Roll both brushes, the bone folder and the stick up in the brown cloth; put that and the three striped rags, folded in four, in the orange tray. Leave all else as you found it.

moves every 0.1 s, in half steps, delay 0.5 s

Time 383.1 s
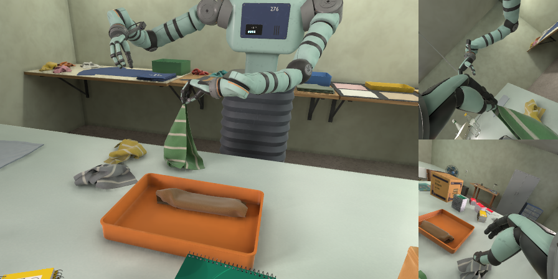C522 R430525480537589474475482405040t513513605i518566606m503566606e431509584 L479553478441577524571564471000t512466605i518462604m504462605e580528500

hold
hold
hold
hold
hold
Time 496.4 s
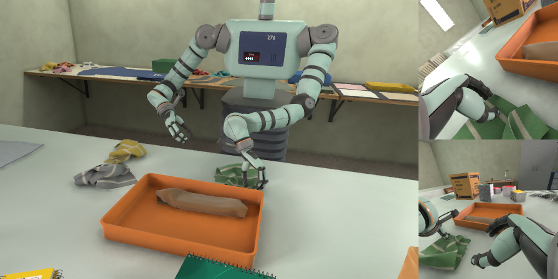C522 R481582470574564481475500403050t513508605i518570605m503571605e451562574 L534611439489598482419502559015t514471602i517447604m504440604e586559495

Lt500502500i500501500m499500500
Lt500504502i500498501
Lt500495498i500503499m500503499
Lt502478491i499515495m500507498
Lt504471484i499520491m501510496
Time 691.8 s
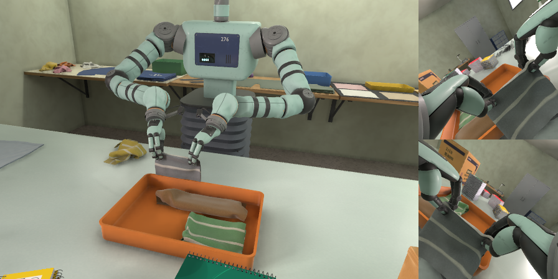C522 R463586436520594472483476405000t513539601i517550605m503548604e407547526 L488587429470594485531524592000t516462602i518450606m505453604e580551483

R492504464496500500500 L494508464494500502500
R490506465494500500500 L492510464494500500500
R489508463494500502500 L492510464494500500500
R489508463494500502500 L492510464494500502500
R491508467494500500500 L493510466494500500500
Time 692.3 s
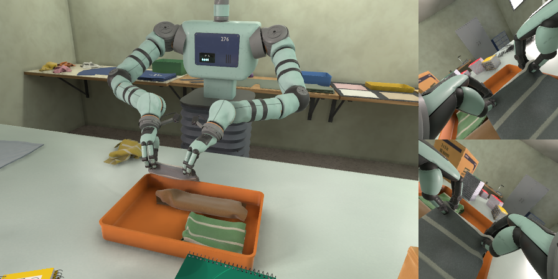C522 R460589425519594470483473405000t513539601i517550605m503548604e411545520 L485589418469594483531527591000t516462602i518450606m505453604e574549480

R492506471494500500500 L494508470494498500500
R495502476494500502500 L497506477
R494500485 L497504486496500502500
R498498494 L500500494
R498496501498500501500
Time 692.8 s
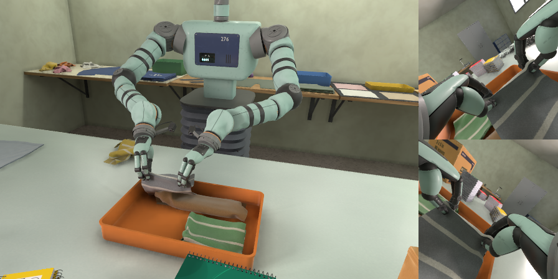C522 R458592415518593467483470406000t513539601i517550605m503548604e417544515 L483592408468592479531531590000t516462602i518450606m505453604e567547478

hold
hold
hold
R501494502
Re492500492 L502496504e504502490
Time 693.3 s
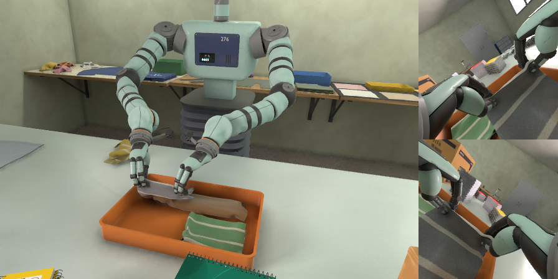C522 R456594409517592464484466407000t513539601i517550605m503548604e422543512 L481594402467591476530534589000t516462602i518450606m505453604e561546478

Re484508493 Le509510485
Re482518492 L501496502e512520487
R500492500e480522493 Le514524486
Re477526492 Le515528483
Re477528490 Le514532481
Re477530490 Le514532481
R499494503e477530490 Le511532480
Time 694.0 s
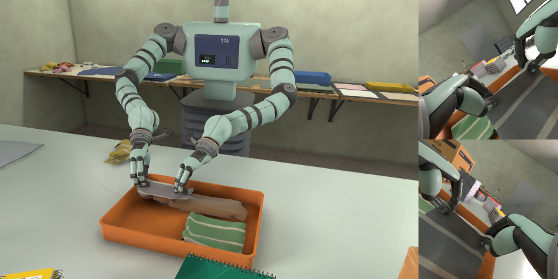C522 R456594409517591463484466407000t513539601i517550605m503548604e420544512 L481594403468591476530534589000t516462602i518450606m505453604e563547476

Re478528489 Le511532480
Re482528488 L501496502e508530482
R499496503e485526489 Le506526482
Re487520490 L501496502e505522485
R501498502e492516490 L502498504e502518488
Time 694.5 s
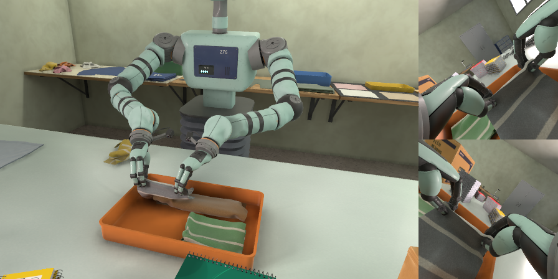C522 R456593409517591463484466407000t513539601i517550605m503548604e414552510 L481594403468591476530534589000t516462602i518450606m505453604e567556472

Re497512493 L502498504e499512492
L503498501
hold
R500498504
hold
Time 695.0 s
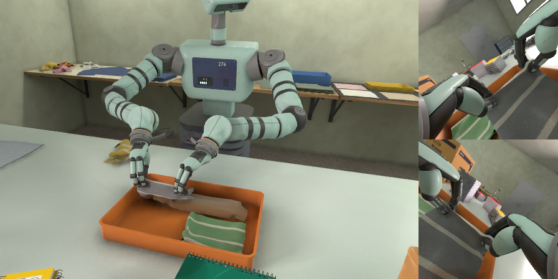C522 R456593409517591463484466407000t513539601i517550605m503548604e409560508 L481594402467591476530534589000t516462602i518450606m505453604e570564467

hold
R497502493502500499500 L498500494502500499500
R493504483504500498500 L496502484504500498500
R493506477506500498500 L495506476506500500500
R492508471506500498500 L492508471508500499500
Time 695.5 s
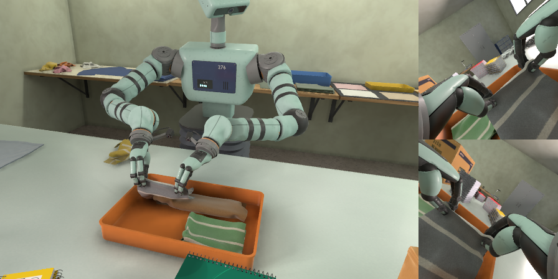C522 R456593409517591463484466407000t513539601i517550605m503548604e408561507 L482594402467591476530534589000t516462602i518450606m505453604e571565466

R490512465507502497500 L493512466508500499500
R489516463508502499500 L492514464507500497500
R490514465508500499500 L490514465506500498500
R491516467506500498500 L491516467506500500500
R492520469506500498500 L492520469506498500500
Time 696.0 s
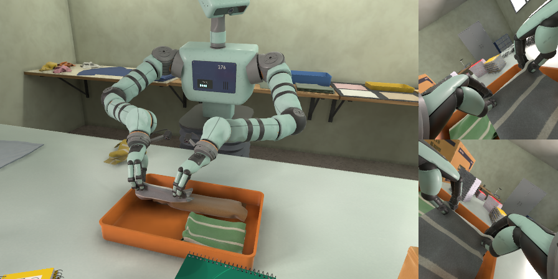C522 R455595406518592466484469406000t513539601i517550605m503548604e410560505 L481595399468592479530531590000t516462602i518450606m505453604e568564465

R492524471506500500500 L492524471506498498500
R494524474506500500500 L494526474506500498500
R493522479504502498500 L495522478504500498500
R496518484504502498500 L496516484504500498500
R499512492504500498500 L499512492504500498500
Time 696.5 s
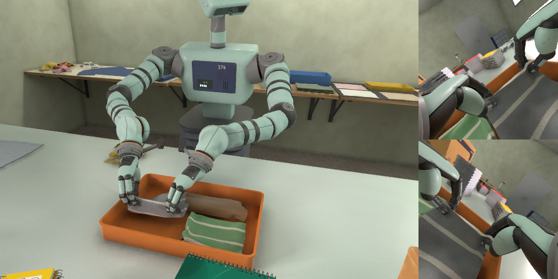C522 R453600396520594473483476405000t513539601i517550605m503548604e418556498 L478600389469594486531524592000t516462602i518450606m505453604e558559463

R500504500
L502498506
hold
hold
hold
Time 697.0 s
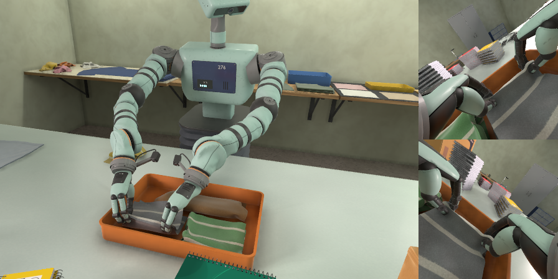C522 R451607388522595478482482403000t513539601i517550605m503548604e432553492 L476607382471595491531518593000t516462602i518450606m505453604e542555464

hold
hold
Rt504523487i499479490m501490496 Lt502476486i498523488m499510495
Rt501510495i499487495m500496498 Lt499489495i499514494m499504498
Rt500494502i500498499m500501500 Lt498505501i499502498m499498500
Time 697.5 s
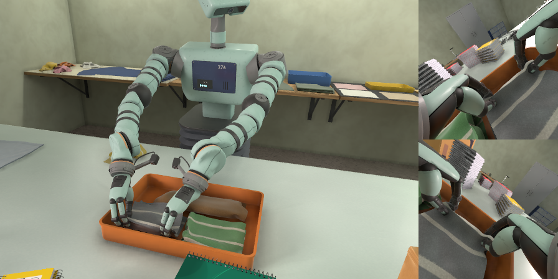C522 R450608387522595479482483403000t513539601i517550605m503548604e437552491 L476608381471595492531517593000t516462602i518450606m505453604e537553465

Rt499489503i500502500m500503501 Lt497510503i500498500m500496501
Rt499487503m500504501 Lt497511503m500496501
Rt499489502 Lt498510502i500497501
Ri500504500m500504500 Li500496500m500496500
Rt500497500i500503500 Lt500503500
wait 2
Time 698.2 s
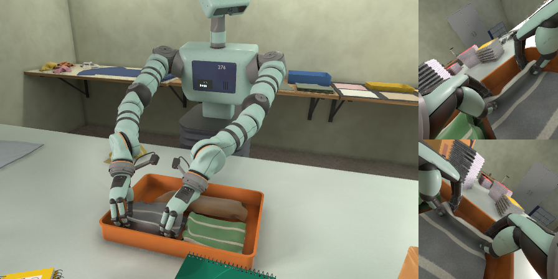C522 R450608387522595479482483403006t513532603i518550605m503550605e437553491 L476608381471595492531517593006t513469604i518450605m504450605e537553465

Rt500497500i500503500m500503500 Lt500503500i500497500m500497500
Rm500503500
hold
hold
hold
hold
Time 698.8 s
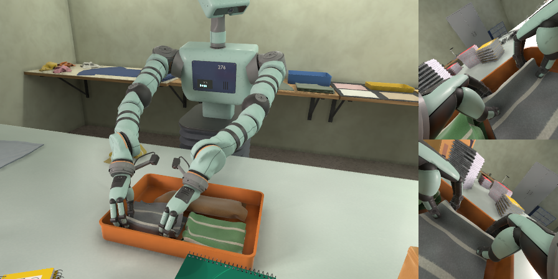C522 R450608387522595479482483403019t512523604i518555605m503555605e437553491 L476608381471595492531517593018t512476605i518445605m504445605e537553465

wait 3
R499494507493500503500i500501500m500501500 L503494507492500501500t501501500i500499500m500499500
R499494507483502507500 L505492507483498505500
R501492508477502507500 L505492507477498507500
R502490506474500506500 L502492506474500506500
R502488504474498506500 L502490504474502506500
R501486502478498505500 L499484503479502507500
R499472498484500504500 L499472498484500504500
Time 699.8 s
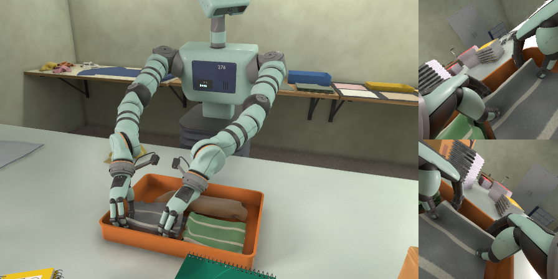C522 R450608387521595477482480404024t512521605i518557605m503558605e435553491 L475608381471595490531520593024t512479605i518443605m504442605e539554465

R498458496488500503500 L500458496488500503500
R500448500492500501500e484482498 L502448499493500503500
R500444506e477476497 L502444506e518480486
R500442515500500500500 L507442512500500500500
R501444523502500499500 L511444521502500499500
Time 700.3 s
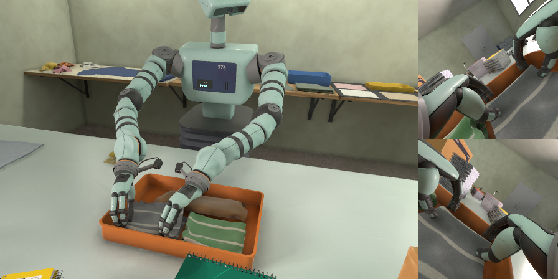C522 R450606386515589457484459410025t512521605i518558605m503558605e428559496 L475606380466589469530541586025t513480605i518442605m504442605e549561465

R501448530504500498500 L513448527504500498500
R500454532 L514452529504500500500
R501464528504500498500 L513464525
R500474522 L508474520502500499500
R501484513 L506484510
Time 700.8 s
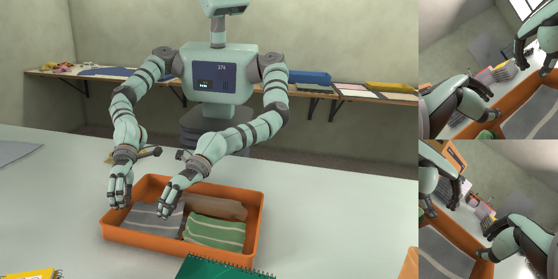C522 R450593386514586452485454413025t512521605i518558605m503558605e421556497 L476593379465586464528546584025t513480605i518442605m504442605e555559463

L502494504502502499500
hold
L501496502500500500500
R502496504 L502494504
R502484504e513500501 L500482504e490500506
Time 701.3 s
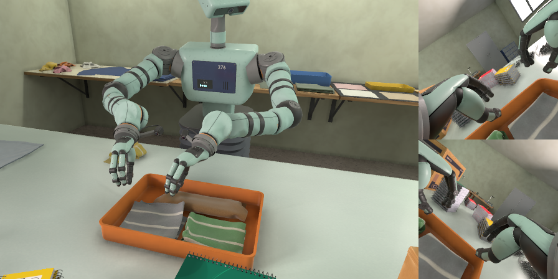C522 R450582393514588454484456412025t512521605i518558605m503558605e412554500 L479582386465587466528544585025t513480605i518442605m504442605e564557462

R502464504e526496506 L500464504498500501500e480494519
R502448504498500501500e534484510 L502450504e474480526
R502444506e536476509 L502444506e472470527
R502448506e535470507 L502448506e473466524
R501454502e533466506 L501456502e474462521
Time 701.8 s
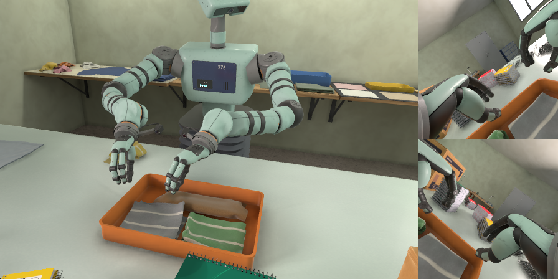C522 R450582393515588454484456412025t512521605i518558605m503558605e412553500 L479582386465588467529544585025t513480605i518442605m504442605e564557462

R500462500e530464505 L500462500e475460519
R501464502e530464505 L500464500e477460518
R502464504e530464505 L501464502e477460518
R502464504500500500500e532462504 L502464504e475460519
R501472502e536462503 L502472504e473460520
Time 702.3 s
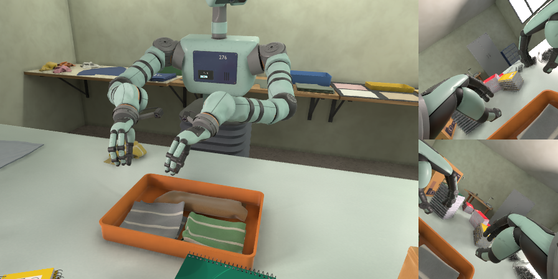C522 R450569394514587453484456412025t512521605i518558605m503558605e419549503 L479569386465587467529544585025t513480605i518442605m504442605e559551468

Re533478502 L501488502502500499500e475474517
R501498502501500502500 L499498503
hold
R500496500500500500500 L500496500
hold
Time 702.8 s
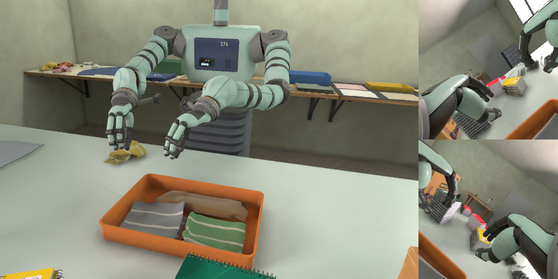C522 R450559393515587454484456412025t512521605i518558605m503558605e426539505 L479559386465587467529544585025t513480605i518442605m504442605e554541473

R500492506t501499500i500501500m500501500
R498496520502502499500t501493500i500506500m500506500 L504494516500504500500t500506500i500494500m500494500
R493500535504502498500t500491500i500509500m500509500 L507496527501510497500t500509500i500491500m500491500
R491502551504504498500t500492500 L508498540503518497500
R488504565506506498500 L508500551503524497500
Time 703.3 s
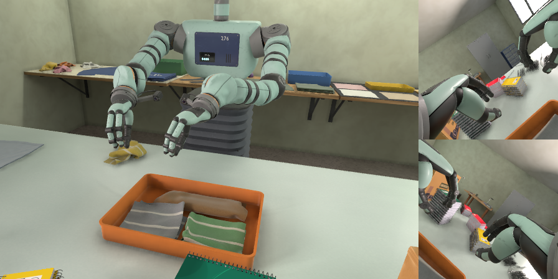C522 R450558393514588454484457411025t512521605i518558605m503558605e430537506 L479558386465588468529543585025t513480605i518442605m504442605e550538475

R484506578509506496500 L507502560504528494500
R484510587511506495500 L510502565506530493500
R482512594511508495500 L510504572506534493500
R481512596511508495500 L508506577504536494500
R480514599511508495500 L508506577503536492500
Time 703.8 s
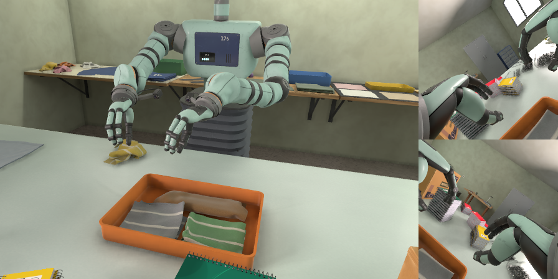C522 R448559400514589456482458411040t512513605i518566605m503566605e426542511 L480558391464589471536542583040t513487605i518434605m504434605e555541476

R481514596512508497500 L507506575503534492500
R482516592512508497500 L506506571503532492500
R484516587511508495500 L505508569501532491500
R486516586512508497500 L500510569499532492500
R486518588512508497500 L497512572499532492500
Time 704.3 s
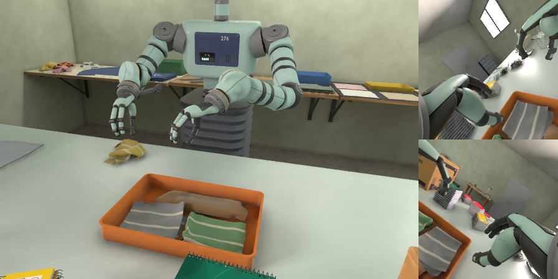C522 R443562424515592463474467409044t513511605i518567605m503567605e418556527 L482560409463592484561537571043t513488605i518433605m504433605e568546478

R485520589512508497500 L493514577498532490500
R484520593512508497500 L489516578495534489500
R485522595512508497500 L487518579495536489500
R484524593514508497500e490508575 L485520580497536488500
R485524589514508497500 L484520578498536490500
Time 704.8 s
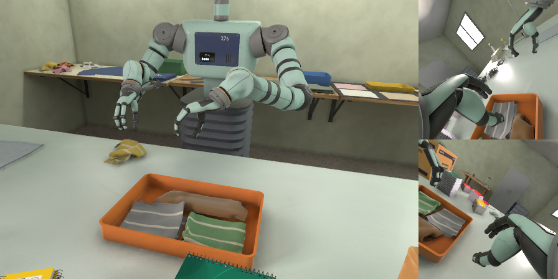C522 R438567449515594470466476409044t513511605i518567605m503567605e415565545 L484563428468594494582531549043t513488605i518433605m504433605e577548480

R487522583512508497500 L485520573496534491500
R490520575510506498500 L484518565496530491500
R491518567508506499500 L487516557499526492500
R493514551508504499500 L489512546500520494500
R496510536506504500500 L492508534498514494500
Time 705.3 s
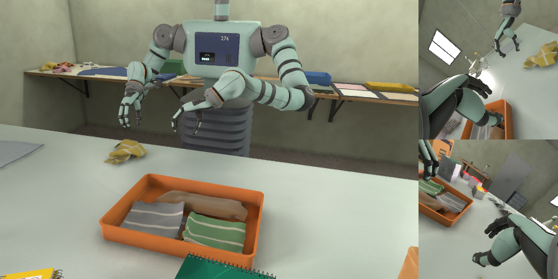C522 R434574474516596479459487410044t513511605i518567605m503567605e413570566 L481569450477597499595523519043t513488605i518433605m504433605e578549482

R498504522 L497502519498508496500
R499500509502500499500
L501498502
R503498501
hold
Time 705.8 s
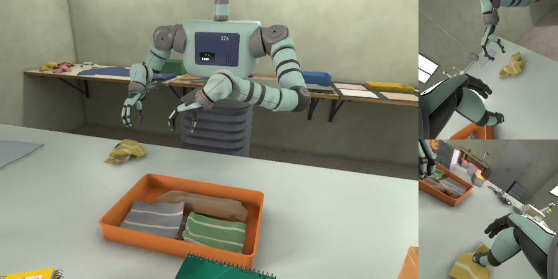C522 R431579493517598485453495412044t513511605i518567605m503567605e413570584 L477575466484599501599516493043t513488605i518433605m504433605e575550482

R499496503498496501500
R493496503497490503500
R486498503497484503500
R482500503495480504500
R477500503493478505500
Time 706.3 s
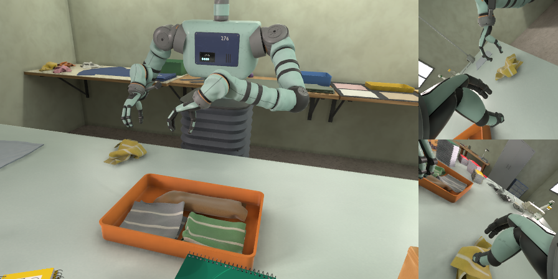C522 R430580496517598487453496412044t513511605i518567605m503567605e413569587 L476575468486599501598514490043t513488605i518433605m504433605e574550481

R476500504492474506500
R474500504491470504500
R474500504491470504500
R472502505490468506500
R471502503490468506500
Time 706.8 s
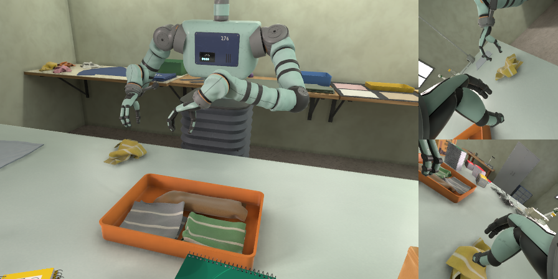C522 R427581496516598486463493407044t513511605i518567605m503567605e408565591 L476575468486599501598514490043t513488605i518433605m504433605e574550481

R473502502491468504500
R473502502490468502500
R473502502488470503500
R476502504490472502500
R477502503490474502500
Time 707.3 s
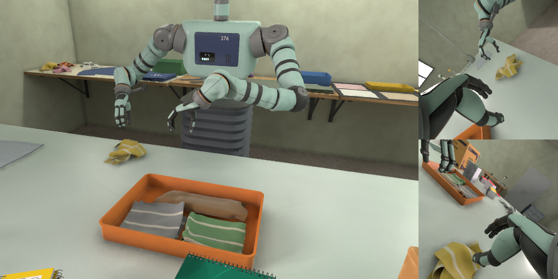C522 R420582497515597483491484402044t513511605i518567605m503567605e399554598 L476575468486599501599514490043t513488605i518433605m504433605e574550481

R479504502490474502500
R481508501489474500500
R480510499488472496500
R480514499487470495500
R480516499485468495500
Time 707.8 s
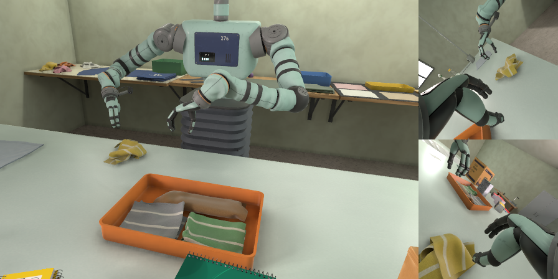C522 R412583497518596478520475405044t513511605i518567605m503567605e390541600 L476575468486599501599514490043t513488605i518433605m504433605e574550481

R480518499485468495500
R480518499484468493500
R481520497484468493500
R481522497484470493500
R484520498486472493500
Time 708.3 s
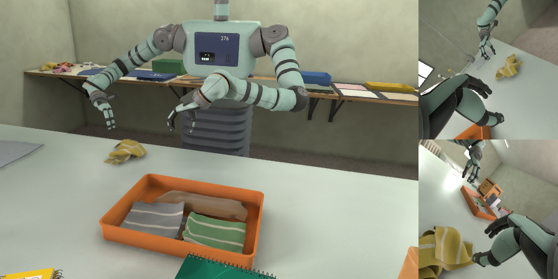C522 R406586497526593474542465417044t513511605i518567605m503567605e390543598 L476575468486599501599514490043t513488605i518433605m504433605e574550481

R487518499487474495500
R487516499490478496500
R488514498490480497500e508514447
R491510499492484497500e511514452
R496508500495488498500e509508464
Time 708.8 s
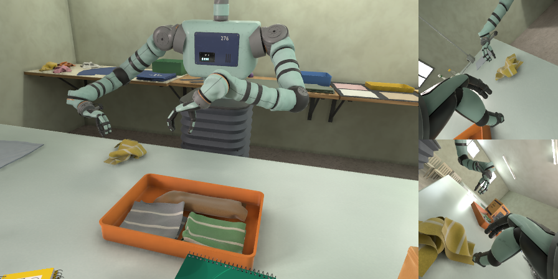C522 R401592496539587470560451437044t513511605i518567605m503567605e393552586 L476575468486599501599514490043t513488605i518433605m504433605e574550481

Re503504477
R503498501500498500500
hold
hold
hold
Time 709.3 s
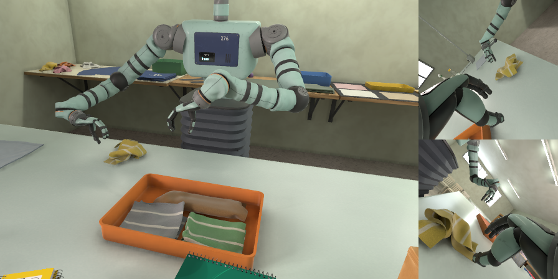C522 R397597495552580470569440459044t513511605i518567605m503567605e395555573 L476575468486599501599514490043t513488605i518433605m504433605e574550481

hold
hold
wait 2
R506506498499496498500
R506516493498492496500
R509522490497488493500e517510441
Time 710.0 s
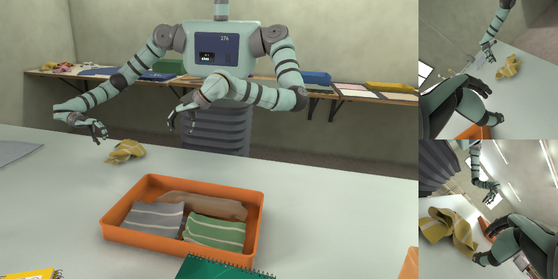C522 R396598495553580471570440462044t513511605i518567605m503567605e395556570 L476575468486599501599514490043t513488605i518433605m504433605e574549481

R511526489497486493500e522508428
R509524490498488494500e517498430
R508516494497490497500e511492443
R506506498
R504498500500498500500
hold
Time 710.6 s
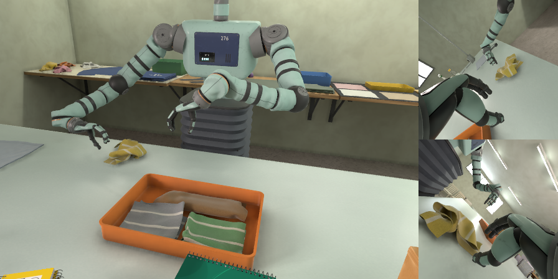C522 R398603494559577474569436468044t513511605i518567605m503567605e397557563 L476575468486599501599514490043t513488605i518433605m504433605e574550481

hold
hold
hold
R508496499
R516496496
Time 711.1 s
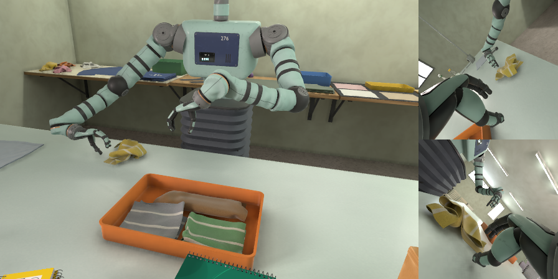C522 R399606492562574476569433473044t513511605i518567605m503567605e400556551 L476575468486599501599514490043t513488605i518433605m504433605e574550481

R521494493
R525494492500502500500e517518510
R527494493
R527494493
R526496494
R525496492
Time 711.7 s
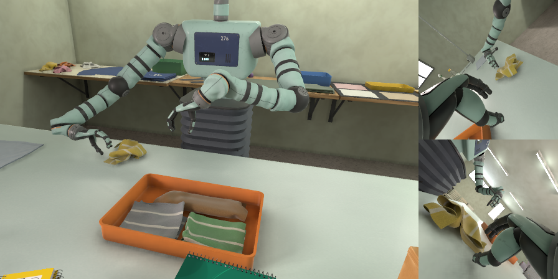C522 R400606492562575476570433473044t513511605i518567605m503567605e400557552 L476575468486599501599514490043t513488605i518433605m504433605e574550481

R525498492
R526498494
R522496495
R516496498
R510496498
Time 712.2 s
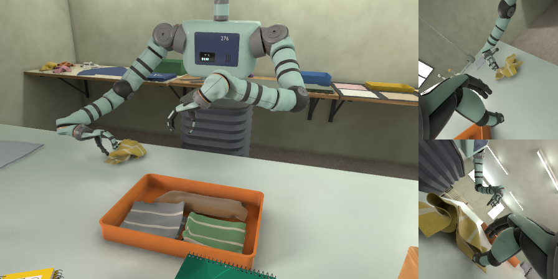C522 R407606489562575476569434472044t513511605i518567605m503567605e404562555 L476575468486599501599514490043t513488605i518433605m504433605e574550481

R504496500
hold
hold
R501496502t500506500i500495500m500494500
R499494503i500489500m500489500
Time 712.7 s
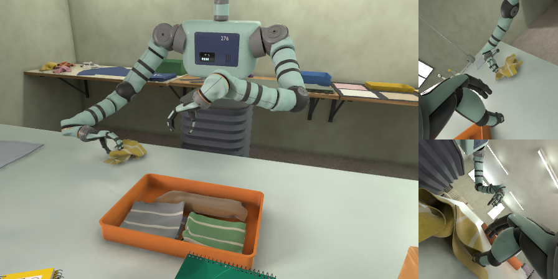C522 R412606487562575476569434472044t513511605i518567605m503567605e406564557 L476575468486599501599514490043t513488605i518433605m504433605e574550481

R497494503t500506500i500493500m500495500
R497494503t500505500i500495500m500495500
R497494503t500504500i500497500m500497500
R497494503497500499500t500504500
R497492503t500508498i500494499m500497499
R497494503500500500500t500502500i500498500m500498500
R498494505t500504500i500496500m500495500
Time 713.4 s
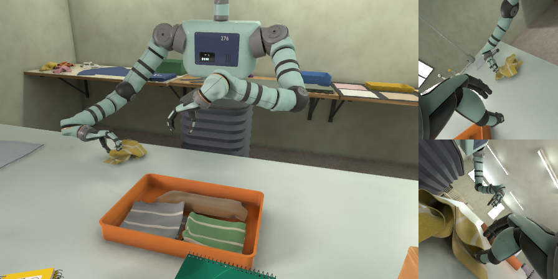C522 R412606487562575476569433472030t513517605i518559605m503560605e406564557 L476575468486599501599514490043t513488605i518433605m504433605e574550481

R498494505i500497500
R497494503t500504500i500496500m500495500
R497494503t500504500i500496500m500495500
R499494503t500504500i500496500m500495500
R499494503t500504500i500496500m500495500
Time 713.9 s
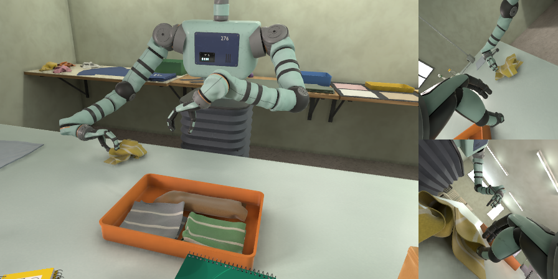C522 R410605488562574475569433473019t513523604i518554605m503555605e406563557 L476575468486599501599514490043t513488605i518433605m504433605e574550481

R499494503t500504500i500495500m500495500
Rt500504500i500495500m500495500
R501496502t500504500i500495500m500494500
Rt500504500i500495499m500494500
Rt500505500i500494499
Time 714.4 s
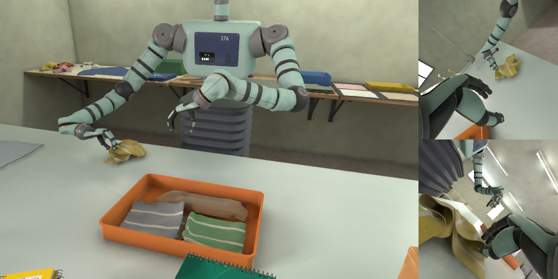C522 R409604489562574475569433473007t513528604i518548605m503548605e405563557 L476575468486599501599514490043t513488605i518433605m504433605e574550481

Rt500507499
Rt500510497i499494498m501496498
Rt502525490i498485493m501491495
Rt504536480i496477487m501487492
Rt505539477i497474485m501486491
